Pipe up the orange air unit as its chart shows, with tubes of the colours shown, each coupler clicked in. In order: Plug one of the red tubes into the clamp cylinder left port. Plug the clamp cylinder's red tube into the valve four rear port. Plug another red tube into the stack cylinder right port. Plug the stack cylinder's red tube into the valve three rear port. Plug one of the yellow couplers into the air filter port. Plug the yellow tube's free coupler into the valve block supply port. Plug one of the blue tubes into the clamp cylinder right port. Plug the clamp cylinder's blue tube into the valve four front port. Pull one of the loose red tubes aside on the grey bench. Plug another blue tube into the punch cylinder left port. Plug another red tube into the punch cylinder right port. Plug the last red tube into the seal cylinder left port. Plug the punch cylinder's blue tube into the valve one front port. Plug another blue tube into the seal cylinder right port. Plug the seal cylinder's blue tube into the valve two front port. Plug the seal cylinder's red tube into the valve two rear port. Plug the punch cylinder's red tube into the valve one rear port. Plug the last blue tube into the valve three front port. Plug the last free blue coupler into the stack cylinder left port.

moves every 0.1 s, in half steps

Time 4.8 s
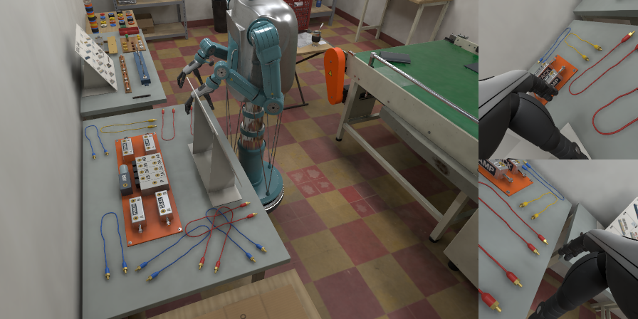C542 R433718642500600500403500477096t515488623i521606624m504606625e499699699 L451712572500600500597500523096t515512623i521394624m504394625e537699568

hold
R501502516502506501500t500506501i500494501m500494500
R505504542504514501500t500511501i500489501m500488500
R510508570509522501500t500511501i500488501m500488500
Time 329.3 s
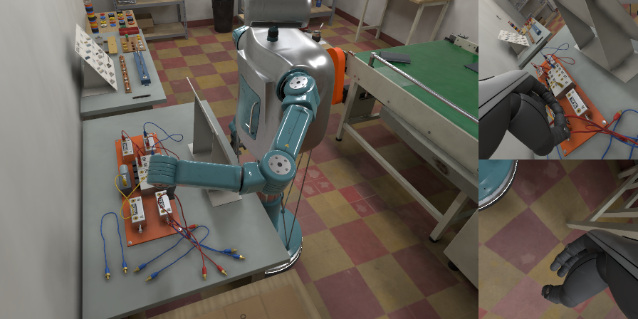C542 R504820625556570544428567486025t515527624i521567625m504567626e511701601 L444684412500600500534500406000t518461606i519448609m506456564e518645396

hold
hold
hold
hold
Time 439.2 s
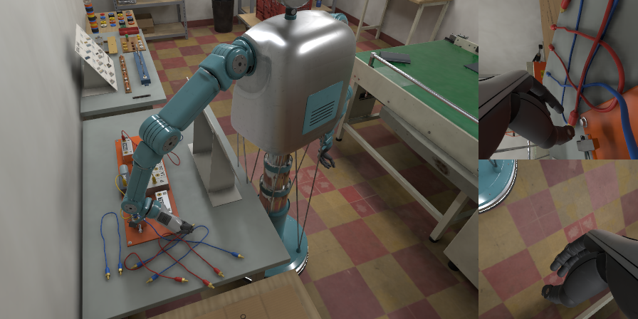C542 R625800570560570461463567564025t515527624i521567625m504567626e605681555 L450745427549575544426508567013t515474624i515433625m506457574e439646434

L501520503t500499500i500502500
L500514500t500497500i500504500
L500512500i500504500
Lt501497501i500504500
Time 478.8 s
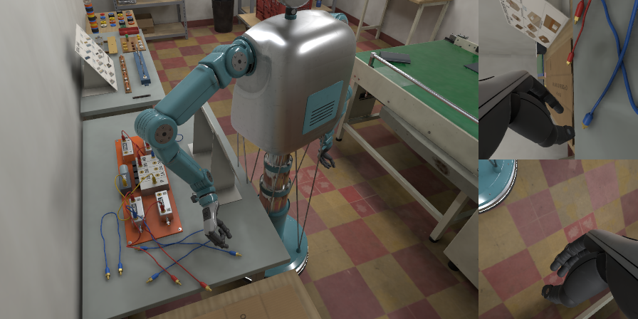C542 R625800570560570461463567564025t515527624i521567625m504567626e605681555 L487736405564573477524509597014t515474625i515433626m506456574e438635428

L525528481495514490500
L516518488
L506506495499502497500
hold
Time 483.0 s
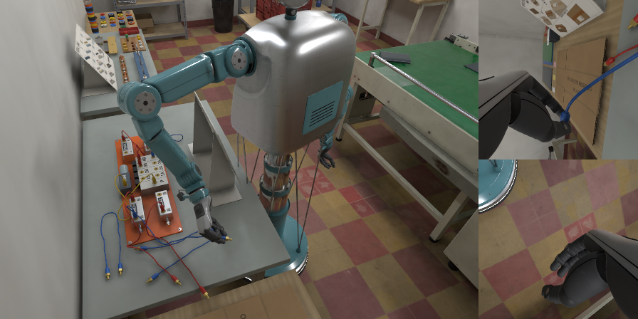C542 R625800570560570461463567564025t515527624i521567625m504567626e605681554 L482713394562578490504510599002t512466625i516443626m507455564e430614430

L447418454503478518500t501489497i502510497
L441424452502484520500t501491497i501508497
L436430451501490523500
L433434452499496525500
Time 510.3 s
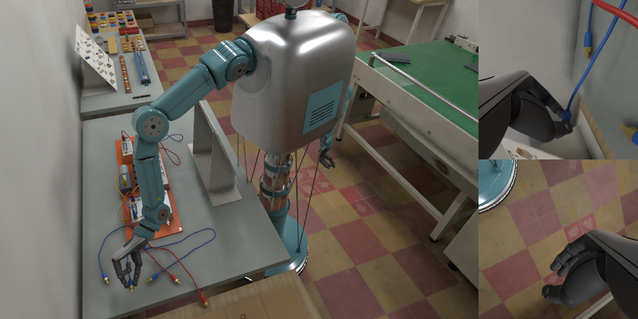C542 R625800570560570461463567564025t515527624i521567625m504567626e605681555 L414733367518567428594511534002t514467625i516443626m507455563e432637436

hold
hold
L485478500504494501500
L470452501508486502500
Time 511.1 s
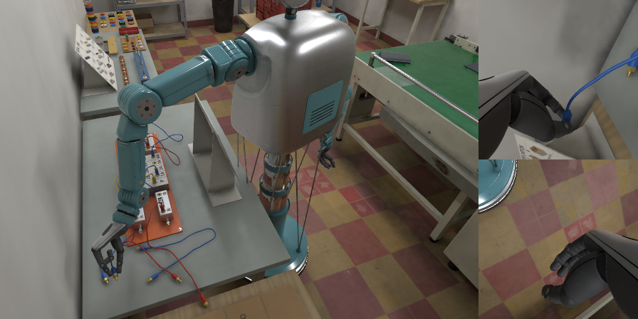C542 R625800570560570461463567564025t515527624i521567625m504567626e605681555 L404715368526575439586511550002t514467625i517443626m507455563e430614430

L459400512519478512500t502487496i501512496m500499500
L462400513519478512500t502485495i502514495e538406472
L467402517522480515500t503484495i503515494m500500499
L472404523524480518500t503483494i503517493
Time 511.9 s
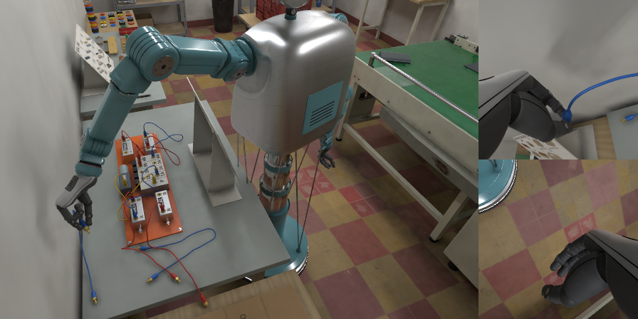C542 R625800570560570461463567564025t515527624i521567625m504567626e605681555 L391676381517595472565511575001t514466625i518444626m507455563e447578423

L497456558516482517500
L501476544511488512500
L501490525506494506500
Lt503487496i500513495
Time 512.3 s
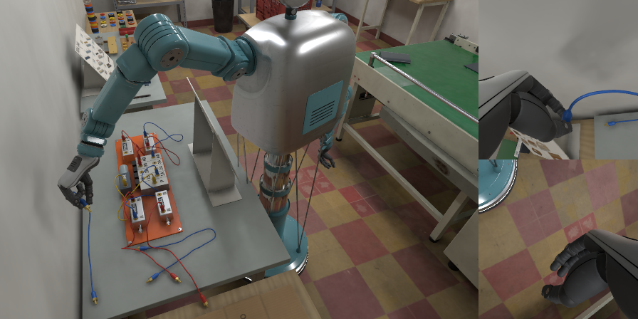C542 R625800570560570461463567564025t515527624i521567625m504567626e605681555 L391670391509598482557510582001t514466625i518444626m507455563e452573422

Lt503491498i500509497
Li500509497
Lm500500501
hold
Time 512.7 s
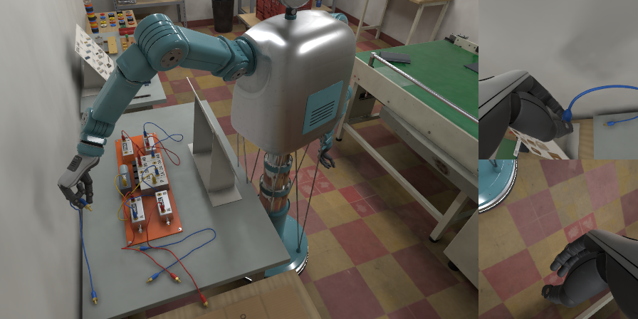C542 R625800570560570461463567564025t515527624i521567625m504567626e605681555 L391670391509598482557510582002t515467625i516443626m507455563e452573422

hold
hold
hold
hold
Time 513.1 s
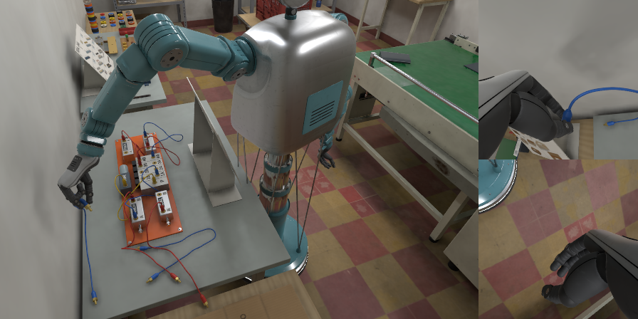C542 R625800570560570461463567564025t515527624i521567625m504567626e605681555 L391670391509598482557510582003t515467625i516443626m507455563e452573422

hold
hold
hold
hold
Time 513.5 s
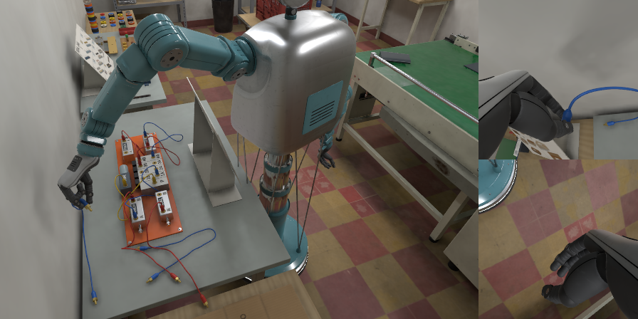C542 R625800570560570461463567564025t515527624i521567625m504567626e605681555 L391670391509598482557510582003t515467625i516443626m507455563e452573422

hold
Lt501490497
hold
hold
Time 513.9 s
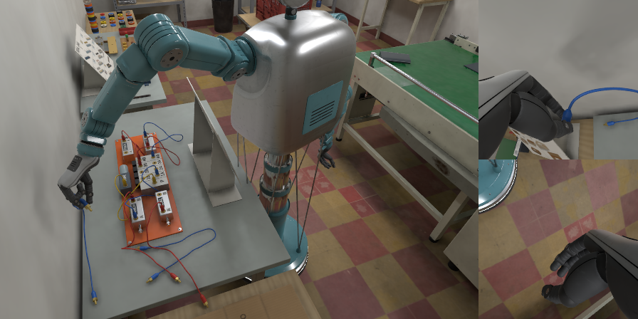C542 R625800570560570461463567564025t515527624i521567625m504567626e605681555 L391670391509598482557510582002t515467625i516443626m507455563e452573422

hold
L505496525505494506500
L509494551508488513500
L514498576511482518500
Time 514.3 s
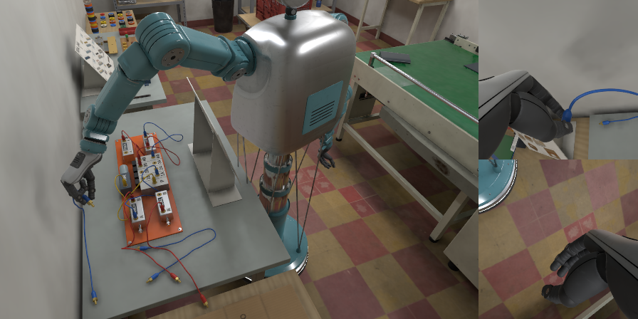C542 R625800570560570461463567564025t515527624i521567625m504567626e605681555 L391669396506599485553510584002t515467625i516443626m507455563e453572422

L520506590514478523500
L523514593513474525500e508512488
L527522590511472524500t501489497i502511497
L530528587510470522500t501487496i502513495
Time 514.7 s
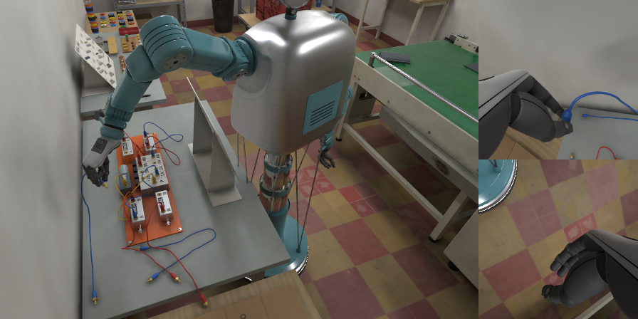C542 R625800570560570461463567564025t515527624i521567625m504567626e605681555 L396672415490599493535510593002t515467625i516443626m507455563e454574420

L531532581508470521500t501486496i502514495m500500499
L529532574506468521500t501490498i501509497
L529534568505468518500t501490497
L529538561503466518500
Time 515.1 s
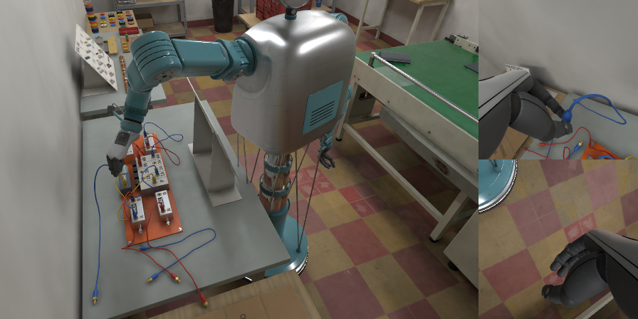C542 R625800570560570461463567564025t515527624i521567625m504567626e605681555 L402678431477597494512509599002t514467625i516443626m507455563e447582421

L530540559503466518500t502490497m500500501
L528540557501466517500
L530540553499466516500
L528544551497464516500
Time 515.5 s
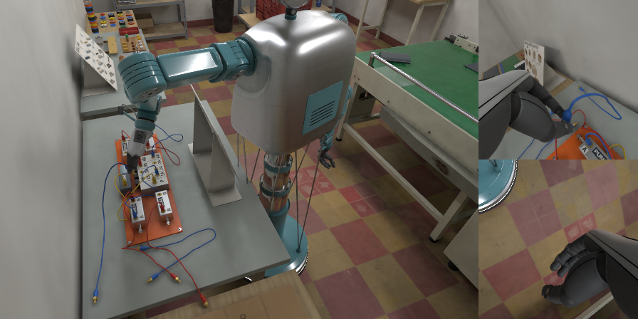C542 R625800570560570461463567564025t515527624i521567625m504567626e605681555 L407686443467594488486508599002t514467625i516443626m507455564e435596425

L527546548497464518500
L526550544497466518500
L527552540495468517500
L526554537492468519500
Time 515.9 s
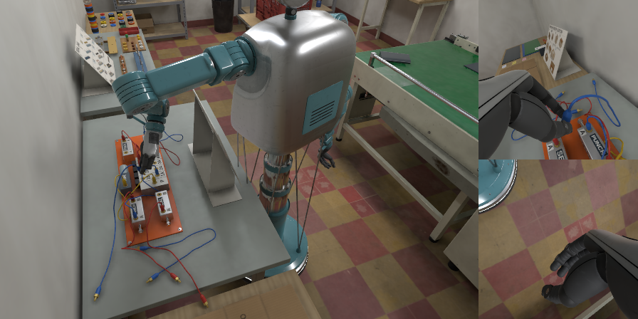C542 R625800570560570461463567564025t515527624i521567625m504567626e605681555 L413696452460588476462508592002t514467625i516443626m507455564e426612434

L523556534490466518500
L520558529490466518500
L519560525490468518500
L519560520489468515500
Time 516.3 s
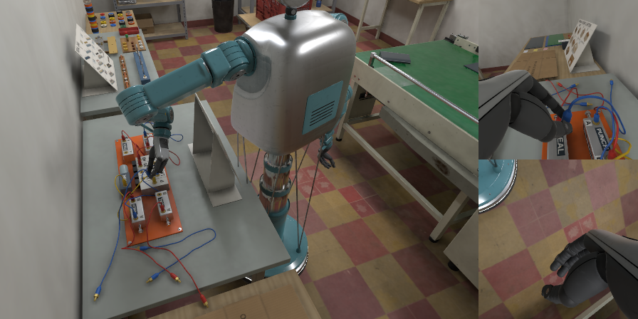C542 R625800570560570461463567564025t515527624i521567625m504567626e605681555 L417708457456580459440507579002t514467625i516443626m507455564e423628446

L518560516487468515500e498560554
L516560515487468515500t501489497i502511496
L512558514487470515500t501490497
L510548509488476511500i501509497
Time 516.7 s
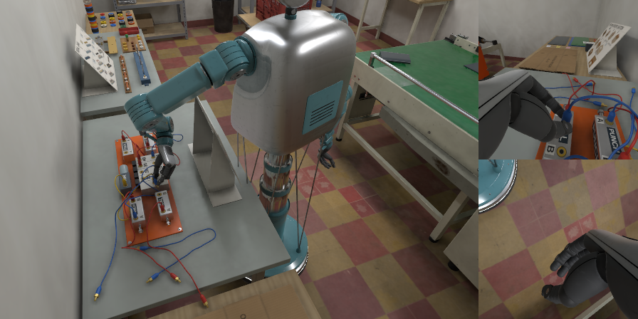C542 R625800570560570461463567564025t515527624i521567625m504567626e605681555 L421720460460571442422507563002t514467625i516444626m507455564e423641457

L507534504492484506500t502489497i502511496m500500499
L504516501497492503500t502490497i502509497
L502506501
Li501509497
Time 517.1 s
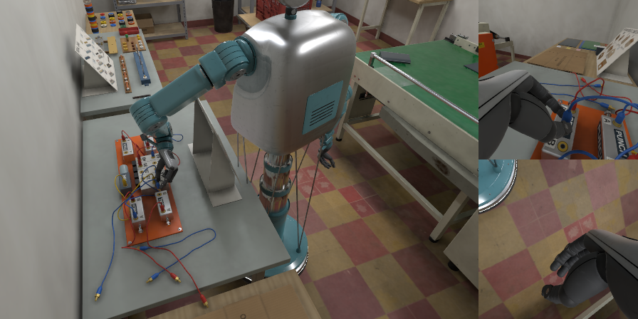C542 R625800570560570461463567564025t515527624i521567625m504567626e605681555 L422725460462567436417507556002t514467625i517444626m507455563e424646460

Lm500500501
hold
hold
hold
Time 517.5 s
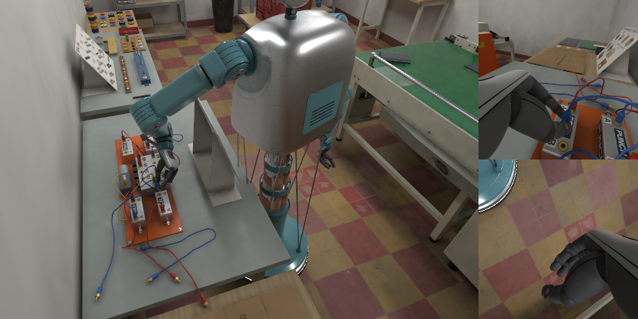C542 R625800570560570461463567564025t515527624i521567625m504567626e605681555 L422725460462567436418507556002t514467625i516444626m507455564e424646460

hold
hold
hold
hold
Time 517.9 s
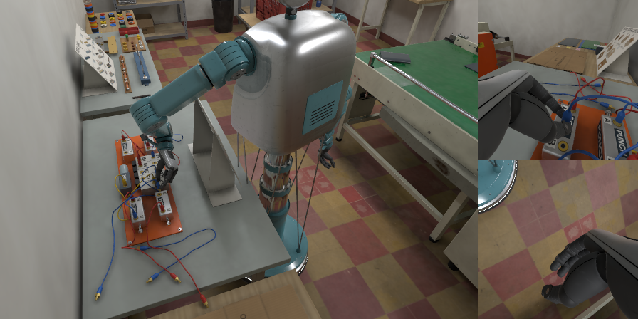C542 R625800570560570461463567564025t515527624i521567625m504567626e605681555 L422725460462567436418507556002t514467625i516444626m507455564e424646460

hold
L496510505498500506500
L493522508499500510500
L493526508501500511500
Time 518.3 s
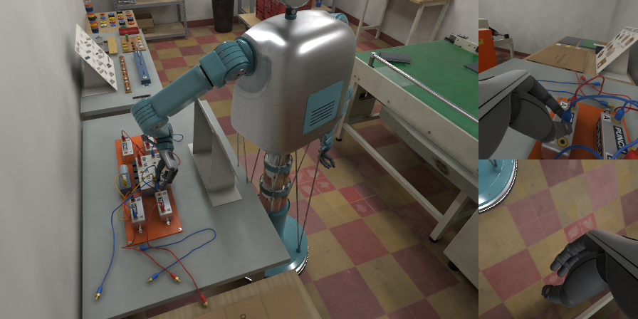C542 R625800570560570461463567564025t515527624i521567625m504567626e605681555 L421727461460566436417504556002t514467625i516444626m507455564e425647462

L496522507500500508500
L497512503500500506500
L499504502
hold
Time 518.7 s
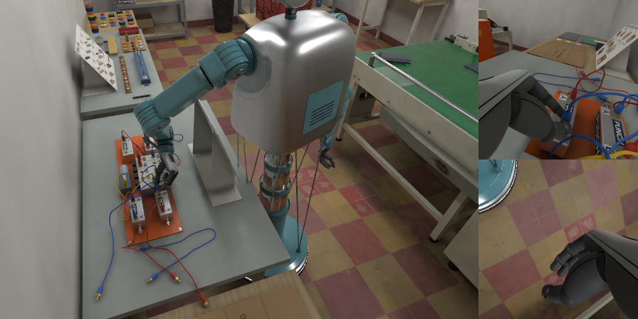C542 R625800570560570461463567564025t515527624i521567625m504567626e605681555 L420730462457564436417500556002t514467625i516444626m507455564e426649464

hold
hold
hold
L498502499501500498500
L498504499
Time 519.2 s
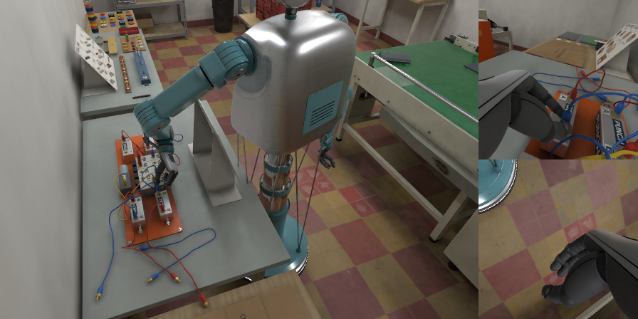C542 R625800570560570461463567564025t515527624i521567625m504567626e605681555 L420730462457564436417500556002t514467625i516444626m507455564e426649464

L500506500
hold
L500506500
L500508500
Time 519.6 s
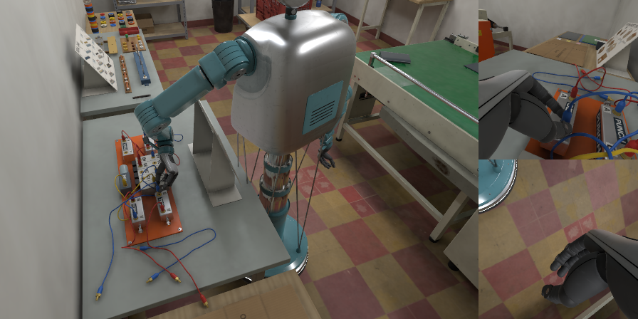C542 R625800570560570461463567564025t515527624i521567625m504567626e605681555 L420731462457564436417501556002t514467625i516444626m507455564e426650464

L500508500
L500508500
L500508500
L500510500
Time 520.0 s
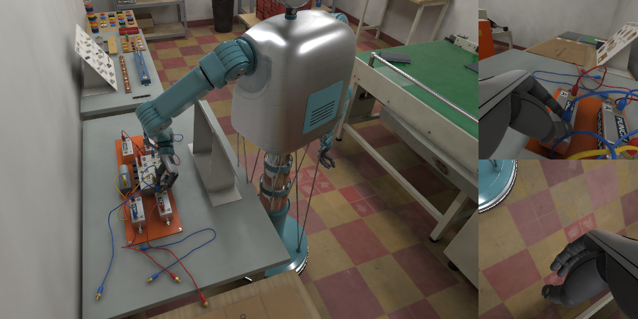C542 R625800570560570461463567564025t515527624i521567625m504567626e605681555 L420733462457564436417501556002t514467625i516444626m507455564e427651465

L498510499t502488497i502510497
L498508499t502487496i502512496m500500499
L498506499t501485496i502514495
Lt501484495i502516494
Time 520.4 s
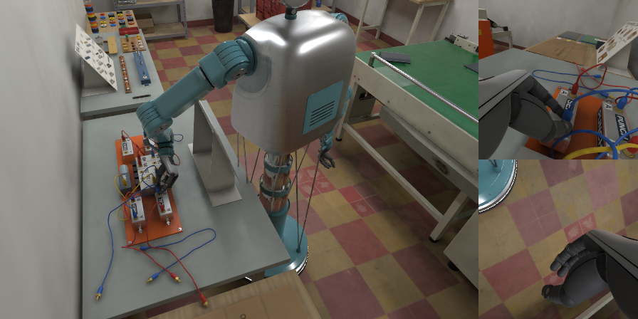C542 R625800570560570461463567564025t515527624i521567625m504567626e605681555 L420734462457564436417501556002t515466625i516443626m507455563e427651465

L500504500t502483494i503517493
Lt501482494i503518493
hold
Lt502484495i503515494m500500501
Lt501493497i501505497m500500502
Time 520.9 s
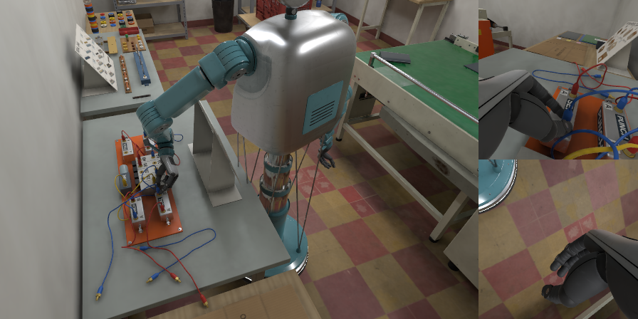C542 R625800570560570461463567564025t515527624i521567625m504567626e605681555 L420734462457564436417501556001t515466625i516443626m507455563e427652466

Lt500504499i500494499m499500506
Lt500507500i499490500m499501506
Lt500508500i499490500
Li499494500m500500502
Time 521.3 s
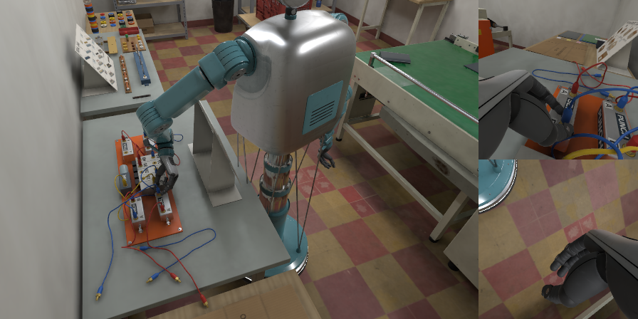C542 R625800570560570461463567564025t515527624i521567625m504567626e605681555 L420734462457564436417501556011t515472624i516435625m506456569e427652466

Lt500502500m500500502
Li500501500m500500502
L501498498i500501500m500500502
Lm500500502
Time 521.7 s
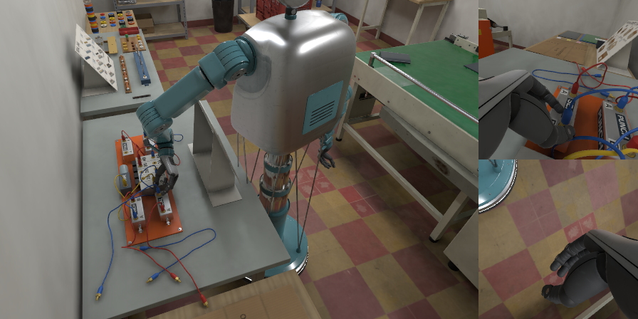C542 R625800570560570461463567564025t515527624i521567625m504567626e605681555 L420734462457564436417501556014t515474624i515433625m506456572e427652465

Lm500500502
Lm500500502
hold
L496502499m500500501
hold
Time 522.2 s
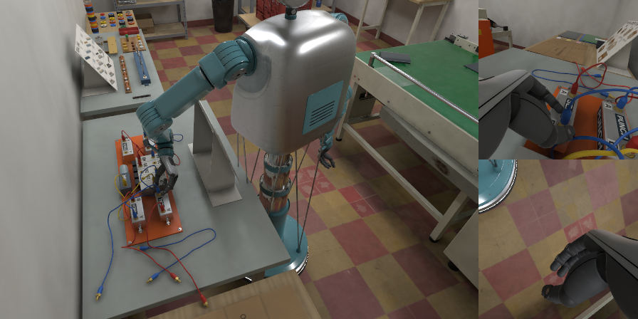C542 R625800570560570461463567564025t515527624i521567625m504567626e605681555 L419734461457564436417501556014t515474624i515433625m506456574e427651465

hold
L500500500
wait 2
L499496497t500496500i500504500
L497494497
L496494499t500496500i500504500
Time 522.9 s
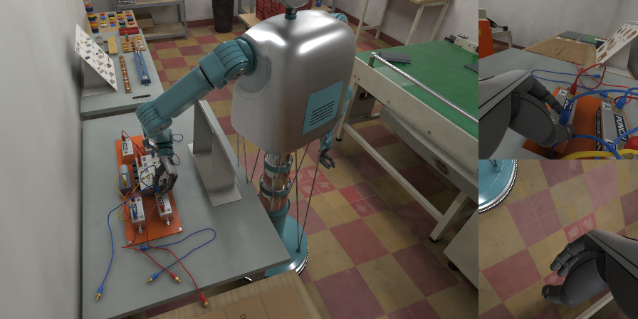C542 R625800570560570461463567564025t515527624i521567625m504567626e605681555 L419733461457564436417501556010t516471624i515436625m506456574e427651465

Lt499497500i500504500
L500500500t499497500i500504500
Lt499497500i500505500
Lt500496500i500505500
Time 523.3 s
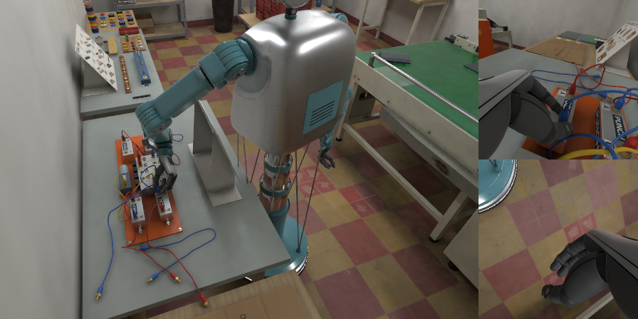C542 R625800570560570461463567564025t515527624i521567625m504567626e605681555 L419733461457564436417501556004t515467624i516440626m506456574e427651465

Lt500496500i500501500
Lt501494498i501507497
L500502500t502480492i504521491m500500497
L500504500t504468484i507532482
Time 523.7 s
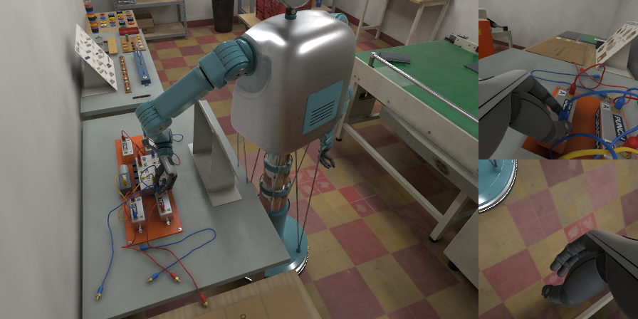C542 R625800570560570461463567564025t515527624i521567625m504567626e605681555 L419733461457564436417501556001t515465624i516442625m506456574e427651465

L499506502t505465482i507534480m500500497
L499506502m500500497
Lt504467483m500500497
Lm500500497
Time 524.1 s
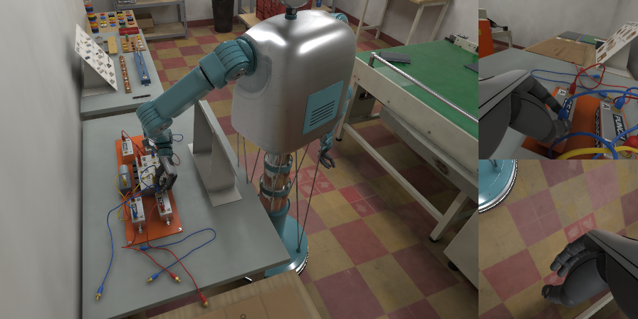C542 R625800570560570461463567564025t515527624i521567625m504567626e605681555 L419734461457564436417501556000t516464623i516443625m506456569e427651465

Lm500500497
hold
L501506503m500500497
L501510503
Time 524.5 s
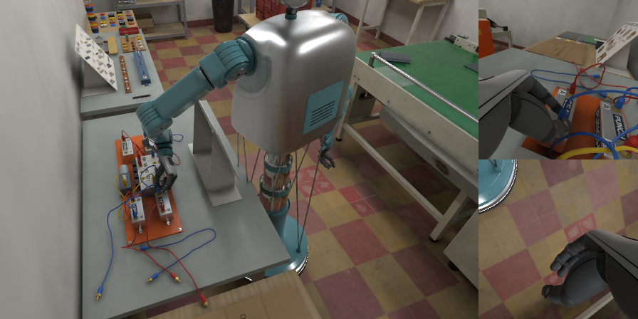C542 R625800570559570461463567564025t515527624i521567625m504567626e605681555 L419734461457564436417501556000t516464623i516443625m506456566e427651465

L499514502m500500497
L499516504
L501516504
L501518504
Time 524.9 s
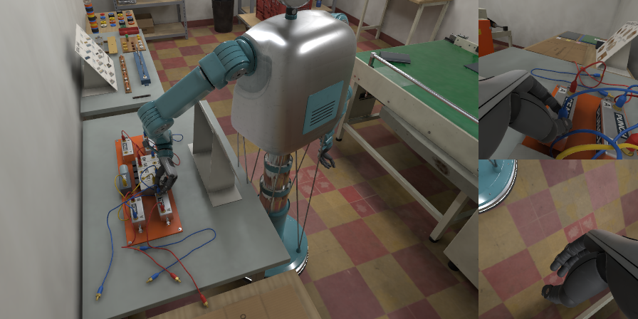C542 R625800570559570461463567564025t515527624i521567625m504567626e605681555 L419735461457564436417501556000t517463623i516443625m507456563e427652466

hold
L499510504
hold
L498510506
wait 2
L499508502
L501504498
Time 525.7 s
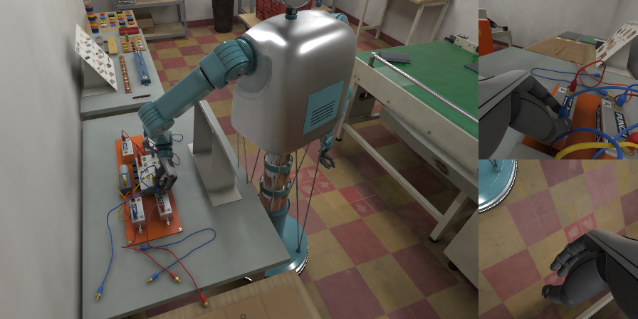C542 R625800570559570461463567564025t515527624i521567625m504567626e605681555 L419736461457564436417501556000t517463623i517443625m507456563e428653467

L501502498
L501500498t501475489i505527487m500499499
Lt500491497i501510497m500499500
L500502500t501500500i500499500m500501500
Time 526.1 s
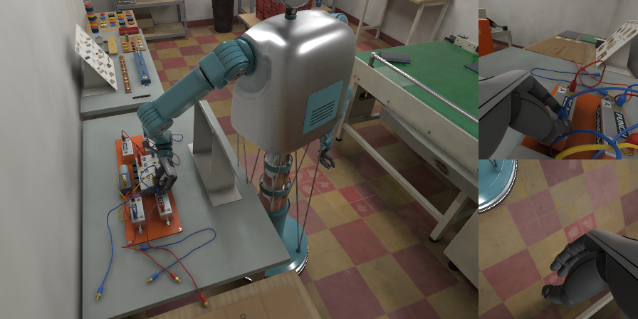C542 R625800570560570461463567564025t515527624i521567625m504567626e605681555 L419735461457564436417501556000t516464623i516443625m507455563e427652466

L500504500t501501500i500499500m500501501
Lt501501500i501498500
Lt500501500i500498500
Lt500506500i500494500m500500501
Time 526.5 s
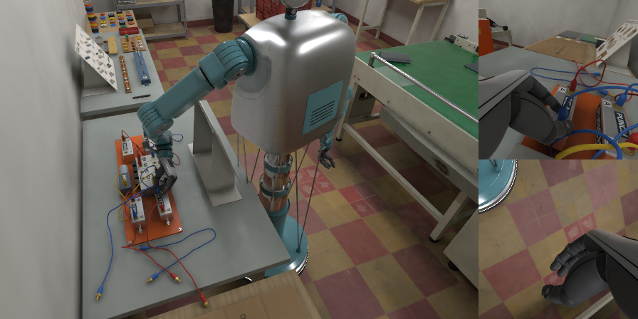C542 R625800570560570461463567564025t515527624i521567625m504567626e605681555 L419736461457564436417501556003t517466624i516440625m507456564e427652466

L506490508t498508500i499494500m500500504
L512478516
L518464529t498503500m500500507
L523454534
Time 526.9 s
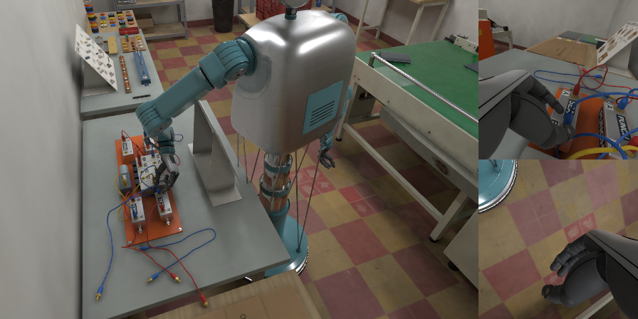C542 R625800570560570461463567564025t515527624i521567625m504567626e605681555 L421732464457565437417500556013t516473624i516434625m507456568e426651465

L517444526t500500501m500500505
L507434511501504498500
L503418499506512494500e473438466
L502404492512520489500i500499500m500500501e472422454
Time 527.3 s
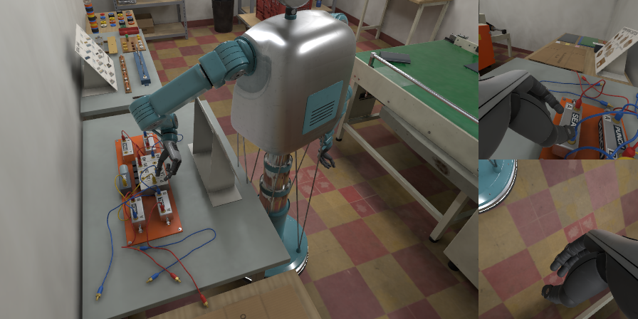C542 R625800570560570461463567564025t515527624i521567625m504567626e605681555 L423717468456567440420501560013t515474625i516434625m507456573e423643461

L503406482515524486500
L501416475514526483500
L497430468514528483500
L495440461514528481500
